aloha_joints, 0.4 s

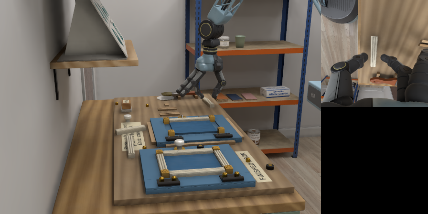R joints 29 26 -6 119 8 34 -53, 530 -310 66, 3 2 -100, 98 20 3, 35, tips 0 -30 176, 30 123 158, 0 28 178, -30 123 159. Torso joints 528. Base. Camera 743 1292 507, 0 -95 -30, -100 1 -1
[0.506, 0.461, -0.110, 2.077, 0.141, 0.594, -0.919, 0.23, 0.000, -0.030, 0.176, 0.030, 0.123, 0.158, 0.000, 0.028, 0.178, -0.030, 0.123, 0.159, 0.528, 0.000, 0.000, 0.000]

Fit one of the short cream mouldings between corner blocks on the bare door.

[0.504, 0.465, -0.109, 2.078, 0.138, 0.587, -0.920, 0.23, 0.000, -0.030, 0.176, 0.030, 0.125, 0.157, 0.000, 0.028, 0.178, -0.030, 0.125, 0.156, 0.528, 0.000, 0.000, 0.000]
